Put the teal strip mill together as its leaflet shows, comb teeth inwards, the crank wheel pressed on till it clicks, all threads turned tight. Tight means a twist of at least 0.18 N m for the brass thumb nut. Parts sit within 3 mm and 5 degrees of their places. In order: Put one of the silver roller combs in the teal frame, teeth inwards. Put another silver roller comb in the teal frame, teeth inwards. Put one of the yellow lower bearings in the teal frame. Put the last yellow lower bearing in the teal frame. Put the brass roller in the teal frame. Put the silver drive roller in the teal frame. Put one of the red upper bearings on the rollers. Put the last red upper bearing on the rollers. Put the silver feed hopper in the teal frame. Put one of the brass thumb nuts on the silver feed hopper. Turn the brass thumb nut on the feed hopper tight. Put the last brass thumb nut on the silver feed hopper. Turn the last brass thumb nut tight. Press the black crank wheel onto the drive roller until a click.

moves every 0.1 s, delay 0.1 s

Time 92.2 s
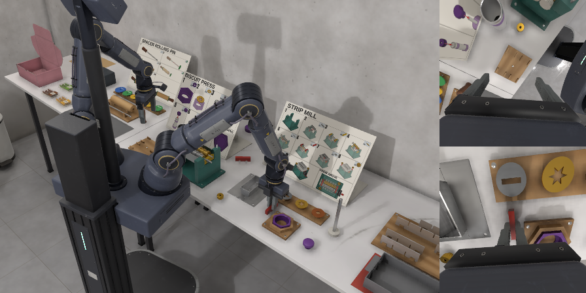C534 R551777556500600500573500432011e521649537 L419735662501600500476500403102e382621620

L480498516500479501500
L488499509500488501500
L494499503500495500500
hold
hold
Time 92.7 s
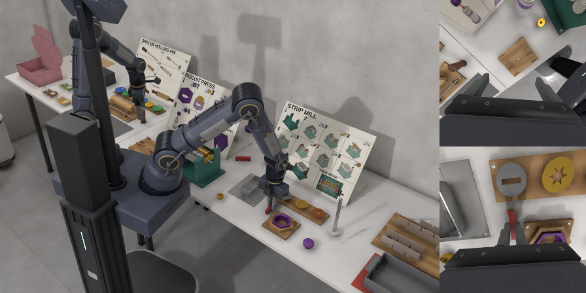C534 R551777556500600500573500432011e521649537 L412734668500600500504500400102e381621621

hold
R499495500
R499491500
R498484501
R496477502
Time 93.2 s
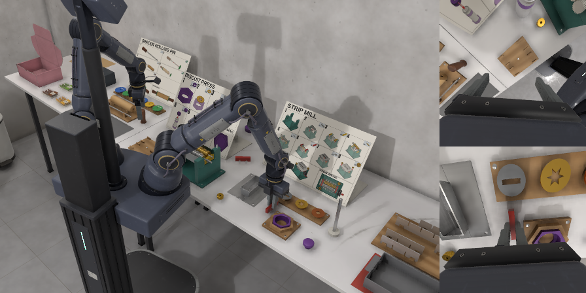C534 R551775556500600500573500432011e520647537 L412734668500600500504500400102e381621621

R490470507
R483466513
R475465519
R469465523
R466465526
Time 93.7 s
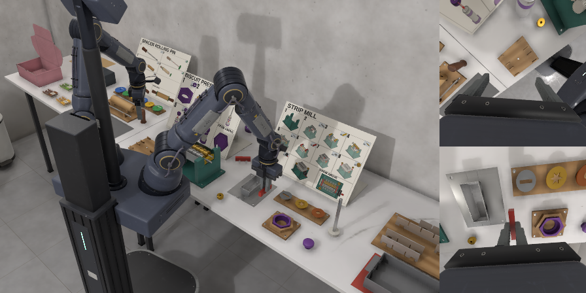C534 R543757564500600500573500432011e508636537 L412734668500600500503500400102e381621621

R465466527
R464466528
R464468528
R463474528
R461482530
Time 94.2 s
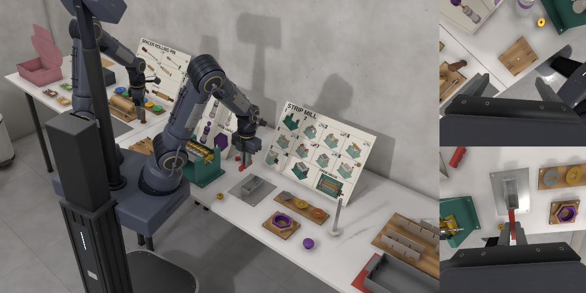C534 R524739579500600500573500432011e490626536 L412734668500600500503500400102e381621621

R459491532
R458497533
R457502534
R456505534
R460508531
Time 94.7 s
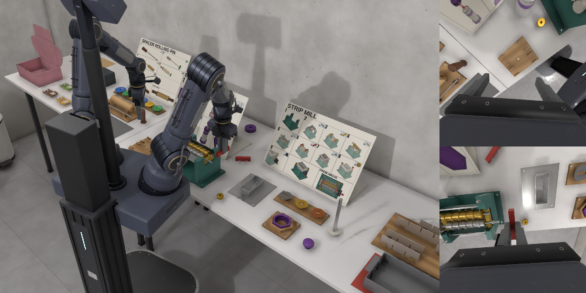C534 R501737598500600500573500432011e490625539 L412734668500600500503500400102e381621621

R467510525e521510527
R477511517
R486511510
R493509505
R498506501
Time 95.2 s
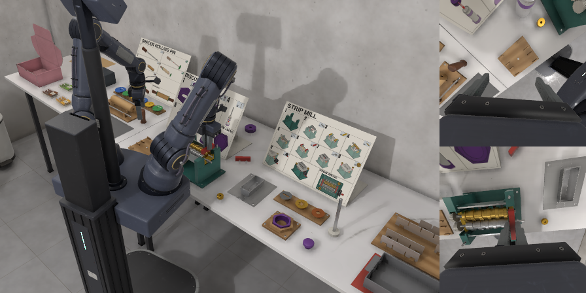C534 R488743608500600500573500432011e500630552 L412734668500600500503500400102e381621621

R499503499
hold
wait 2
R500500500
R500501500500499500500
R500503499
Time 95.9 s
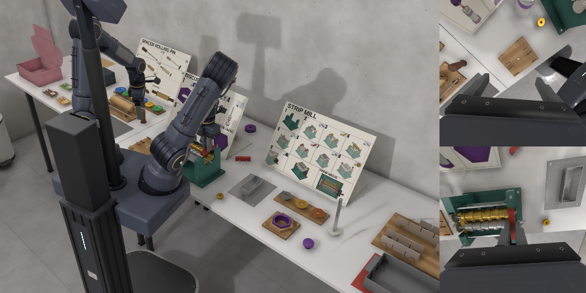C534 R488744608500600500573500432011e501630554 L412734668500600500503500400102e381621621

R500504499
R500505499
R499505499
R499505499
R499505499
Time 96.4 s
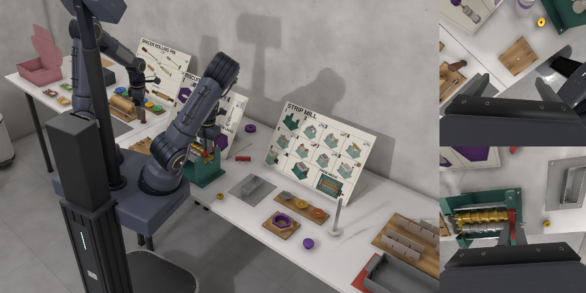C534 R488747608500600500574500432011e502631556 L412734668500600500503500400102e381621621

R499505499
R499505499
R500505500
R500505500
R499503500
